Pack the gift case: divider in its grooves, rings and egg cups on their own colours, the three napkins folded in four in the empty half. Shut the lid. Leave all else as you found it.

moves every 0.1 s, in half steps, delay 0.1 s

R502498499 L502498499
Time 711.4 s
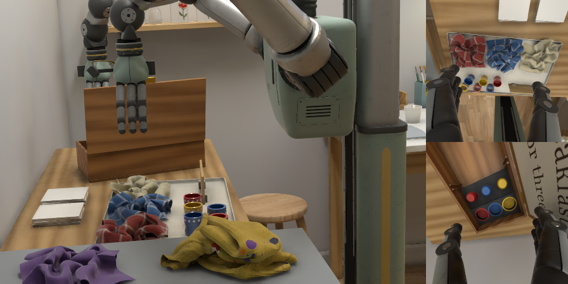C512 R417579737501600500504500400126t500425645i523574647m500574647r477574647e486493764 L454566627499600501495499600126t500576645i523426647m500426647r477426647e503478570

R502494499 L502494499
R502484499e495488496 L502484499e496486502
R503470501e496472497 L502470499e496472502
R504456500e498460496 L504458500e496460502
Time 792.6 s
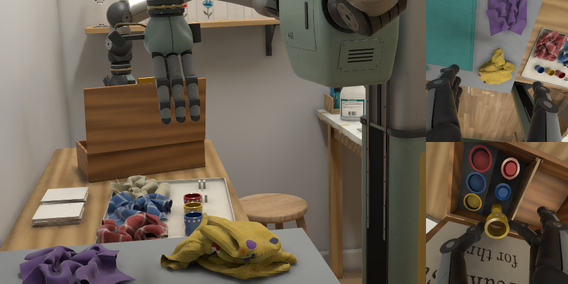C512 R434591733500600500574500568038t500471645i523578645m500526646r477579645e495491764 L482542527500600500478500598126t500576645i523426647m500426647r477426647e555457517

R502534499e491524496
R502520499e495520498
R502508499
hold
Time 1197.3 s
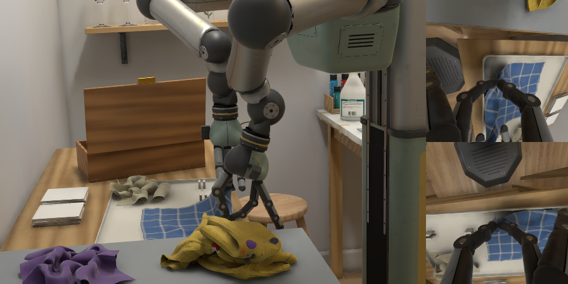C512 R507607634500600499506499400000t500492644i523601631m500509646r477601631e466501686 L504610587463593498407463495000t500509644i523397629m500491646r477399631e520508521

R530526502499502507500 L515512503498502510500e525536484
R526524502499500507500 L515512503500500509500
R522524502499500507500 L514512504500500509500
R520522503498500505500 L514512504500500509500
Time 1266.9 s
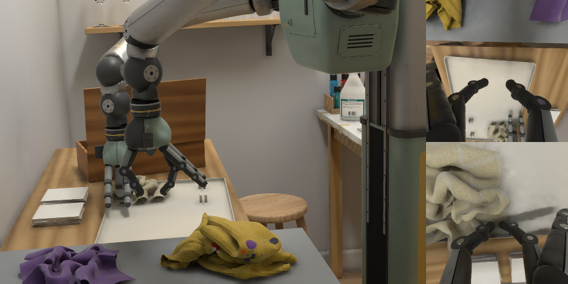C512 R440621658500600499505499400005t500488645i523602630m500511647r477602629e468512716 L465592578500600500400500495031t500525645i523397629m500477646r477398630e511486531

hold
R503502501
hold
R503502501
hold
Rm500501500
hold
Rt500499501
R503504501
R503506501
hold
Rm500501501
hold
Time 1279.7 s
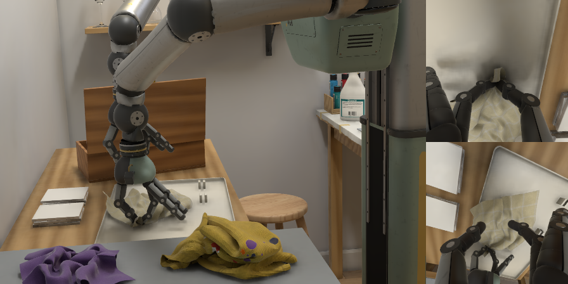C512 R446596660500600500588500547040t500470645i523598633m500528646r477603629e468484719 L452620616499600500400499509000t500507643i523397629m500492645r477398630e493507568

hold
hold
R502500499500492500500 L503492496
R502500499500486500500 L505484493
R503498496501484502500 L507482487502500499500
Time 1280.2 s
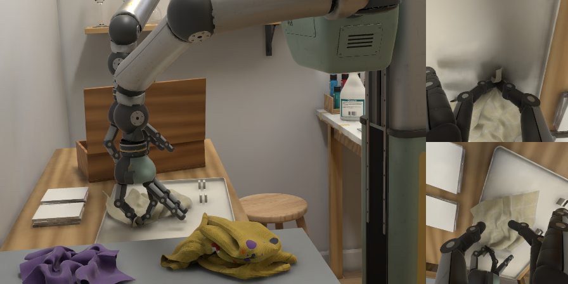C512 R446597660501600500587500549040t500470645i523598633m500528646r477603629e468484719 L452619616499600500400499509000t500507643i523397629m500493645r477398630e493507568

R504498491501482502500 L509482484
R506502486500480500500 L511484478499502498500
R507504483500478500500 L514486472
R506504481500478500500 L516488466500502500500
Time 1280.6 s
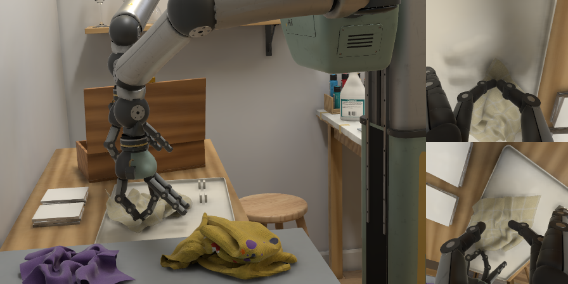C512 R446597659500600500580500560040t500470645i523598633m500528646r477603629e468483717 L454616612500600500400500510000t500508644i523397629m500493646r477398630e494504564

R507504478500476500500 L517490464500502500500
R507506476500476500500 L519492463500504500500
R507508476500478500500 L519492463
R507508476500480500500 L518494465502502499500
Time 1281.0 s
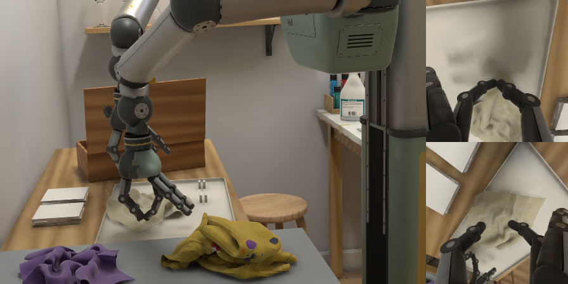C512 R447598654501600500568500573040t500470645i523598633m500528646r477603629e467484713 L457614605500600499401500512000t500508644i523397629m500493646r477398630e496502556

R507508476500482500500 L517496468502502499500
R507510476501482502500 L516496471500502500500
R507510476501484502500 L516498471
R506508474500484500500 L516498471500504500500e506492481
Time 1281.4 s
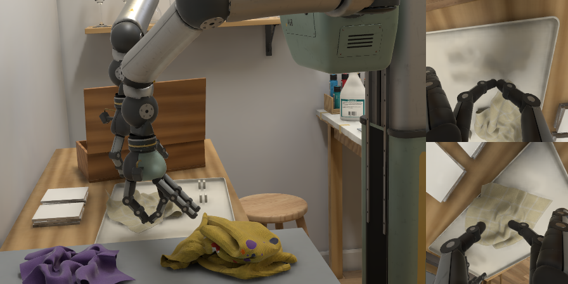C512 R448601649500600500557500582040t500470645i523598633m500528646r477603629e466485707 L460613598500600500401500514000t500508644i523397629m500493646r477398630e499500549

R505508475498484501500 L516498471
R506510477498484501500 L515498474500502500500
R507510478500486500500 L515498476
R505506484500490500500 L509498484
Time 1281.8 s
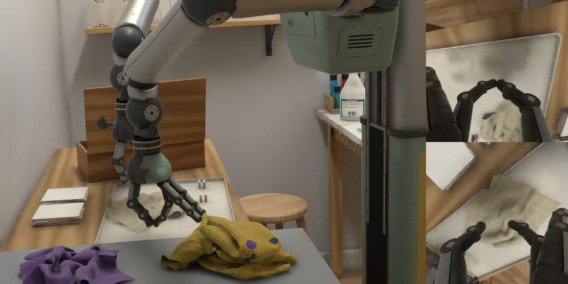C512 R449603644500600500546500589040t500470645i523598633m500528646r477603629e466486702 L463613591500600500401500516000t500508644i523397629m500493646r477398630e502499544

hold
hold
hold
hold
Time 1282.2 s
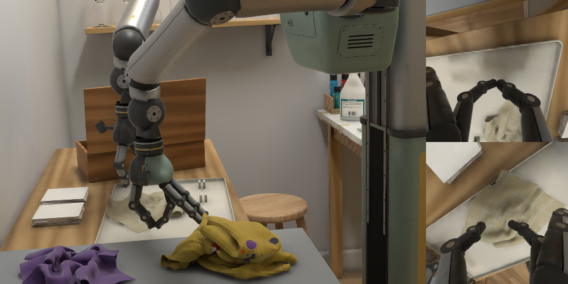C512 R450604641500600500542500591040t500470645i523598633m500528646r477603629e466487700 L464613589500600500401500516000t500508644i523397629m500493646r477398630e503498542

R503498501
L504500503
L502500504
L501498502500502500500
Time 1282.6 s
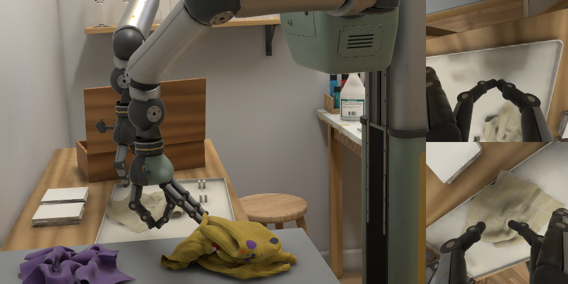C512 R450604641500600500542500591040t500470645i523598633m500528646r477603629e466487700 L464613590500600500401500516000t500508644i523397629m500493646r477398630e503498542

hold
hold
R502494508500496500500 L498492508500510500500t500505501m500496501
R503492514500490500500e502488504 L490486515500520500500t500508501m500493501
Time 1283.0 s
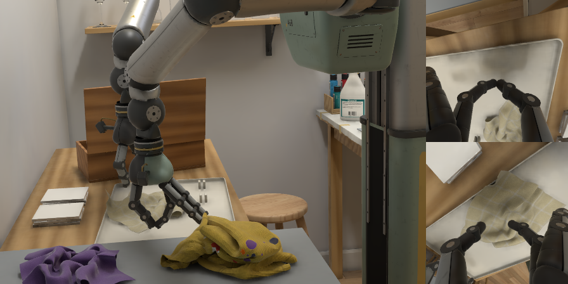C512 R450604642500600500542500591040t500470645i523598633m500528646r477603629e466487700 L464613590500600500402500517000t500508644i523397629m500493646r477398630e502498542

R502492517500488500500 L485482519500524500500t500511501m500490501
R502492517500488500500 L485484519500524500500t500512501m500488501
R502490517500488500500 L485486519500526500500t500513500m500488500
R504492516500486500500e500504516 L484488520500526500500t500513500m500488500
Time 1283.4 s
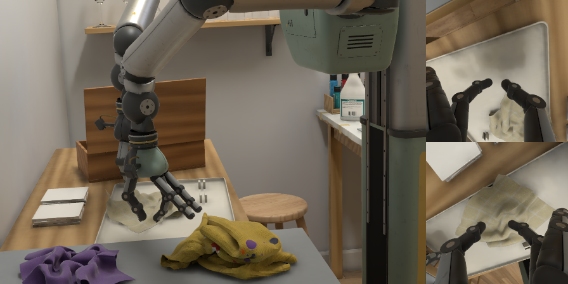C512 R450602645500600500534500594040t500470645i523598633m500528646r477603629e466484702 L461610594500600500406500535019t500519645i523397629m500482647r477398630e500496546

R504492516500486500500e499512519 L481492524500526500500
R502494517500488500500e500508521 L480496527500528500500
R502496517500486500500 L479500529500530500500
R502496517501486502500 L479502529501528502500
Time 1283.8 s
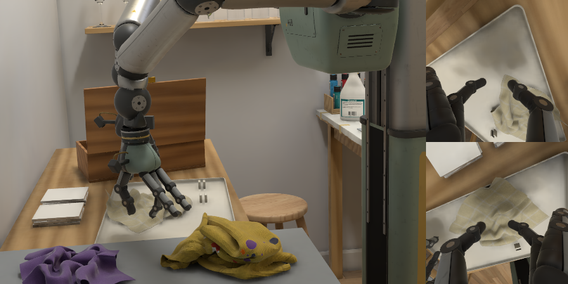C512 R450601649501600499524500597040t500470645i523598633m500528646r477603629e466484707 L456609599501600500416500554039t500529645i523397629m500472647r477398630e498494552

R502494517501486502500 L479504529501528502500
R502494517500486500500 L479504529500530500500
R503496519500486500500 L479504532500530500500
R503496519500488500500e501506515 L480504531500528500500
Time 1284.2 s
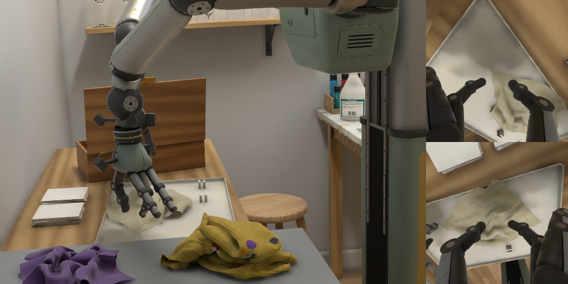C512 R450600652500600500514500599040t500470645i523598633m500528646r477603629e467483709 L451610606500600500430500571040t500530645i523397629m500472647r477398630e495495561

Re499510512 L489502517500516500500
R504498503500498500500 L497498506501506502500
hold
hold
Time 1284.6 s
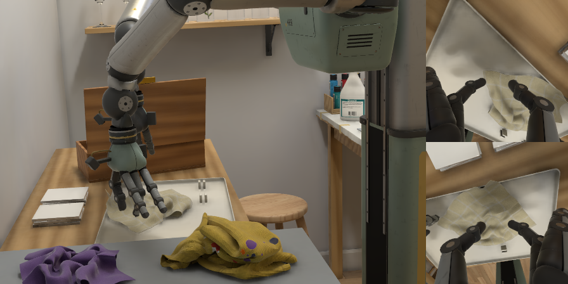C512 R450600654500600499509501600040t500470645i523598633m500528646r477603629e467483712 L449610609500600500438500578040t500530645i523397629m500472647r477398630e493495566

R502498499
hold
L503500501
L503502501500502500500
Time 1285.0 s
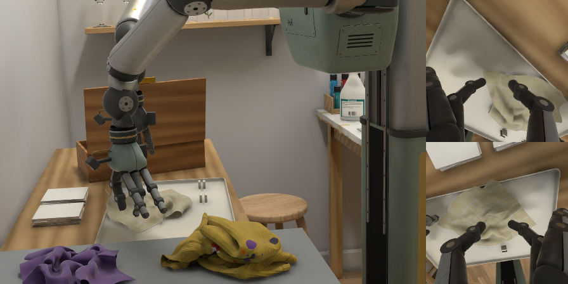C512 R450600654500600500509500600040t500470645i523598633m500528646r477603629e467484712 L449610609500600500438500578040t500530645i523397629m500472647r477398630e493495566

L504508503500504500500
L504512507500504500500
L506516511500506500500
L507520512501508502500
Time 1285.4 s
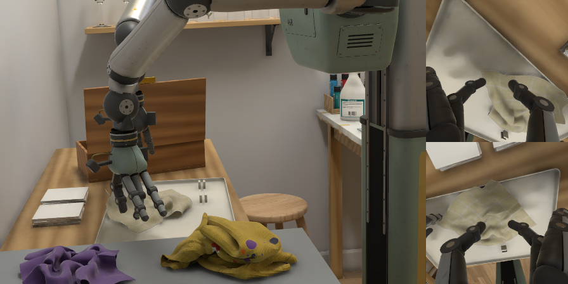C512 R450600654500600500509500600040t500470645i523598633m500528646r477603629e467484712 L449613610500600500440500580040t500530645i523397629m500472647r477398630e493496567

L505522509501506502500
L503518505
L502516504500502500500
L503512501
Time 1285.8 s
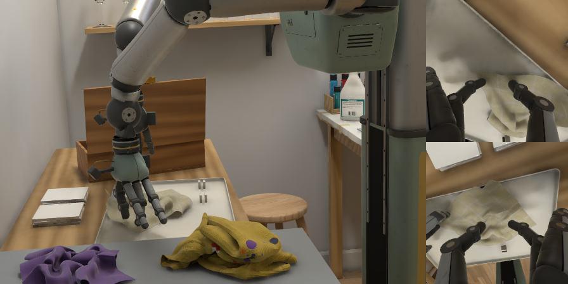C512 R450600654500600500509500600040t500470645i523598633m500528646r477603629e467483712 L449617612499600501442499582040t500530645i523397629m500472647r477398630e493499569

L504508500
L502504499
L502502499
hold
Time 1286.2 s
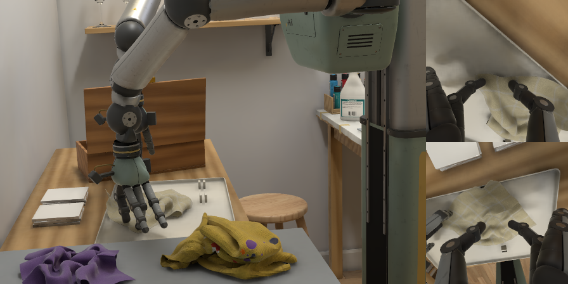C512 R450600654500600500509500600040t500470645i523598633m500528646r477603629e467484712 L449619612500600500443499582040t500530645i523397629m500472647r477398630e492501570

hold
hold
L502500499
hold
hold
L502502499
L502504499
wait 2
Lt500495502m500504501
Lt500493501
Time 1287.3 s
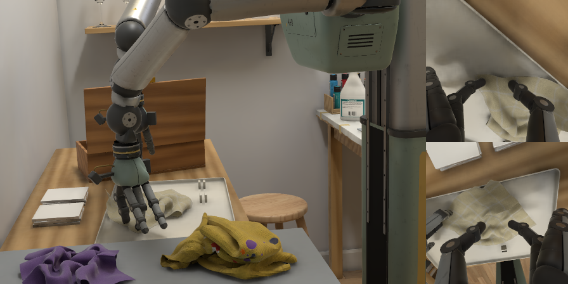C512 R450600654500600500509500600040t500470645i523598633m500528646r477603629e467484712 L449620612499600500443499582040t500529645i523397629m500472646r477398630e492501570

Lt500492501m500504501
Lt500490500m500505500
Lt500490499m500506500
Lt500490499m500506500
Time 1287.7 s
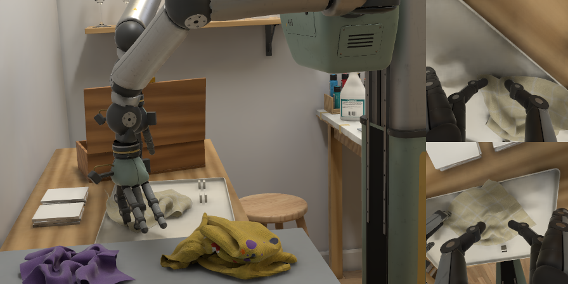C512 R450600654500600500509500600040t500470645i523598633m500528646r477603629e467484712 L449619612499600501443499582026t500521646i523397629m500477647r477398630e492501570

Lt500490499m500506500
Lt500490499m500506500
L504504500t500492499m500506500
Lm500506499
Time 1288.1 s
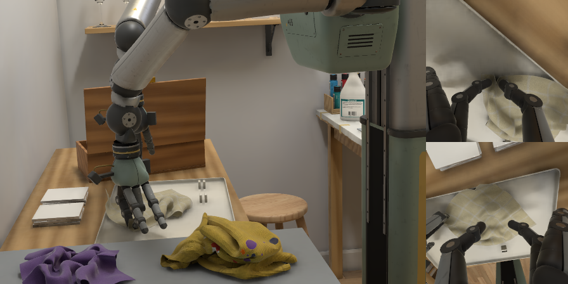C512 R450600654500600500509500600040t500470645i523598633m500528646r477603629e467484712 L449620612499600500443499582008t500510644i523397629m500484646r477398630e492501570

Lt500497499m500506499
Lm500506499
Lm500506499
Lm500507499
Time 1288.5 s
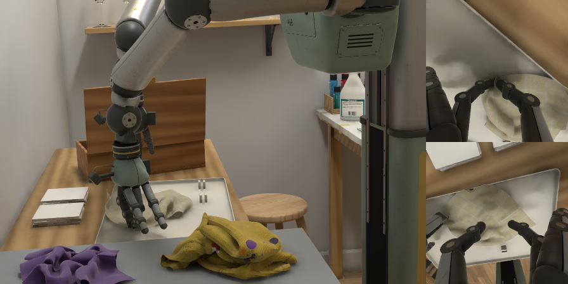C512 R450600654500600500509500600040t500470645i523598633m500528646r477603629e467484712 L449620612499600500443499582000t500508644i523397629m500490646r477398630e492502570

hold
R502498499500498500500
R500500496500494500500 L504496498
R499502494500488500500 L506490494m500505498
R498502492500486500500 L507486492
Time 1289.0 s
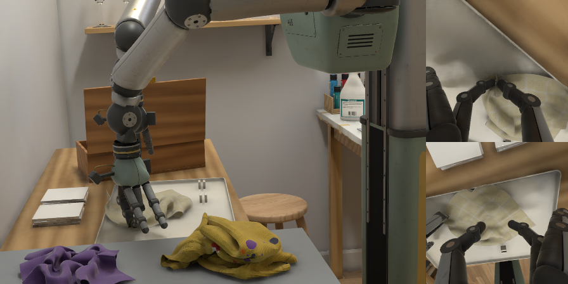C512 R450600654500600499506501600040t500470645i523598633m500528646r477603629e467484712 L449619612500600500443499582000t500509644i523397629m500491646r477398630e492501570

R499500489500484500500 L509484491
R498502488501482502500 L511486487499500498500
R496504484501482502500 L513488482
R495506482500480500500 L515490478
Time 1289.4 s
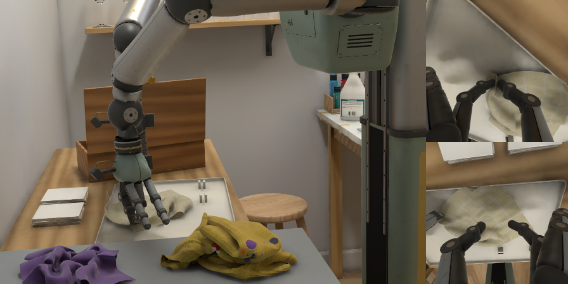C512 R449601651500600500493500600040t500470645i523598633m500528646r477603629e467483709 L451616610500600500443500582000t500509644i523397629m500491646r477398630e493499567

R494506480500478500500 L517492477
R494506480500480500500e497516477 L517492477
R496506480500480500500e495524482 L517492477e507486480
R496506480500480500500e497520477 L518494474
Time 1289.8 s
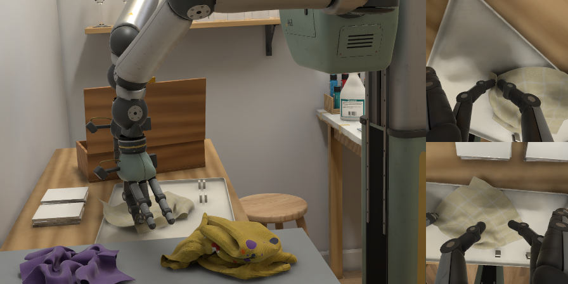C512 R447603647501600500478500598040t500470645i523598633m500528646r477603629e466485705 L454615605500600500443500582000t500509644i523397629m500491646r477398630e494497562

R495508478501480502500e497514474 L519496476
R495508478501482502500e498510471 L519498476
R494508476500482500500 L517498477e508506473
R494508476500482500500 L517498477e510512468
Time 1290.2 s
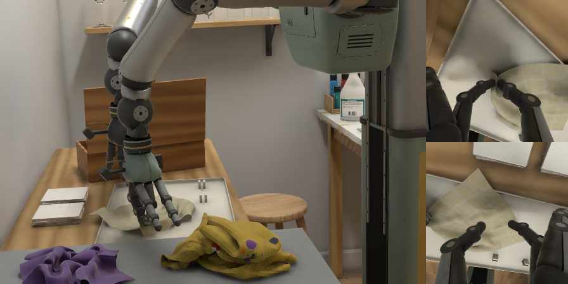C512 R446605643500600500464500593040t500470645i523598633m500528646r477603629e466488700 L458614600500600500443500582000t500509644i523397629m500491646r477398630e496494557

R497508477500482500500 L516500480e509512475
R500502487 L511498487e505508484
R503500496498496501500
hold
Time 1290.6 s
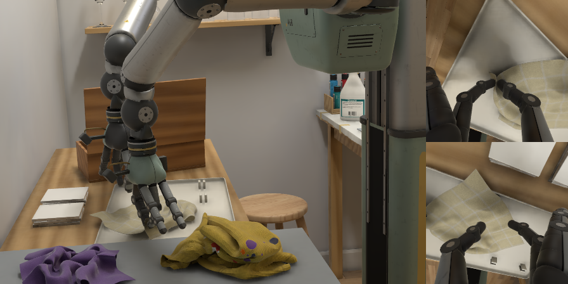C512 R445606638501600500455500589040t500470645i523598633m500528646r477603629e466489695 L460614596500600500443500582000t500509644i523397629m500491646r477398630e498496551

hold
R501498502
hold
hold
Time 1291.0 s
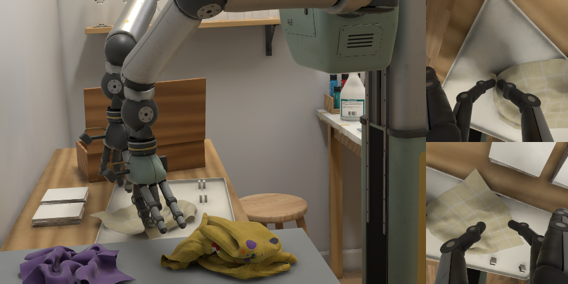C512 R445607639500600499455501589040t500470645i523598633m500528646r477603629e466489695 L460614596500600500443500582000t500509644i523397629m500491646r477398630e498496551

hold
hold
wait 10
R503498501500506500500 L516498500500494500500
R503498501500512500500 L531498499500486500500
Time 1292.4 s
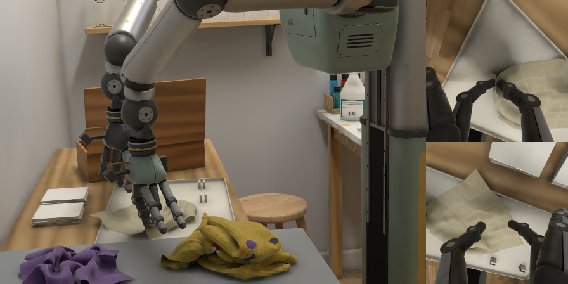C512 R445606639500600499455501589040t500470645i523598633m500528646r477603629e466489695 L460614596500600500442500582000t500509644i523397629m500491646r477398630e498496551

R503498501500514500500 L538498498500482500500
R502498499500514500500 L537498496498480501500
R502498499500514500500 L538500498500482500500
R502498499500516500500 L538500498500482500500
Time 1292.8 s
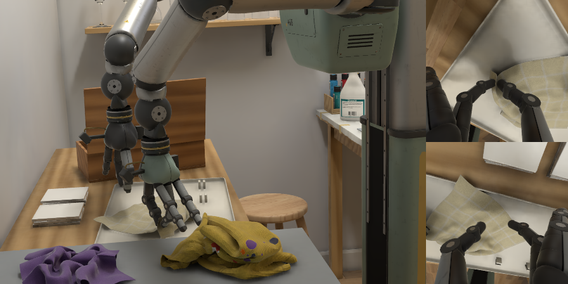C512 R445606639500600499465501594040t500470645i523598633m500528646r477603629e466489696 L468614596500600500432500573000t500509644i523397629m500491646r477398630e500497547

R501498497500516500500 L534498500500482500500
R502498495500516500500 L534498500500482500500
R503498494500516500500 L534498500500484500500
R503500494500516500500 L532498501500484500500
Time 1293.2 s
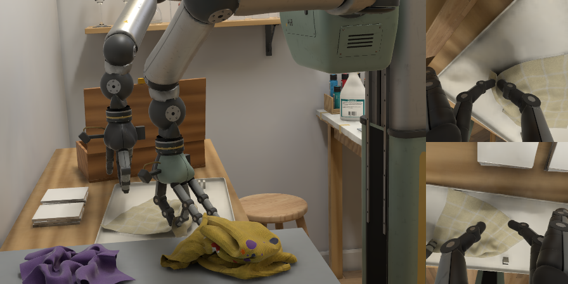C512 R445606638500600500477501597040t500470645i523598633m500528646r477603629e466491696 L475615595500600500423500563000t500509644i523397629m500491646r477398630e502498543

R502500492500516500500 L532498501500484500500
R502498492500518500500 L532498501500486500500
R502498492500518500500 L532498501500486500500
R501498493501516502500 L530500502500484500500
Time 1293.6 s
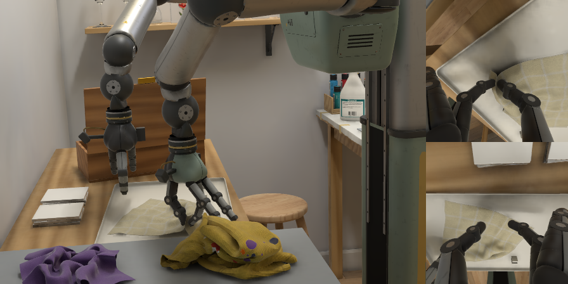C512 R445607636501600500489500599040t500470645i523598633m500528646r477603629e465492695 L482614595500600500416500554000t500509644i523397629m500491646r477398630e504499540

R501498497501510502500 L519500501
L507498501
L503498501
hold
R503498501
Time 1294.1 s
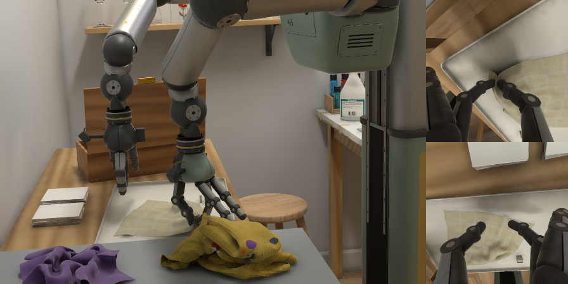C512 R445607635500600500495500600040t500470645i523598633m500528646r477603629e465493694 L485615595500600500413500549000t500509644i523397629m500491646r477398630e505500538

R504500495
R502500487500502500500
R502504478
R502506470500504500500
R503508460500506500500
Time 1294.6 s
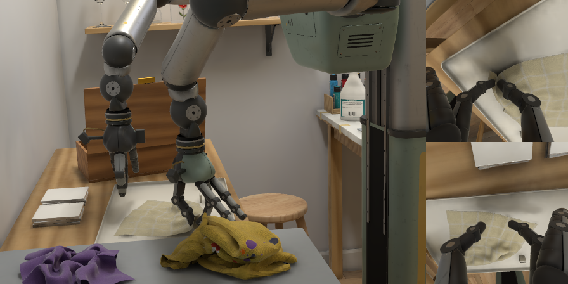C512 R445607632500600500496500600040t500470645i523598633m500528646r477603629e466494691 L485615595500600500413500549000t500509644i523397629m500491646r477398630e505500538

R504508452500508500500
R504510448500508500500
R503510451500506500500
R503512455500506500500
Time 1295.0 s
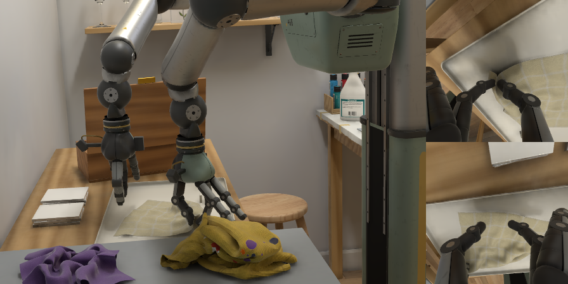C512 R445609622501600501502499600040t500470645i523598633m500528646r477603629e467497681 L485615595500600500413500549000t500509644i523397629m500491646r477398630e505500538

R502514461500506500500
R503516467
R502518474499502503500
R503520480
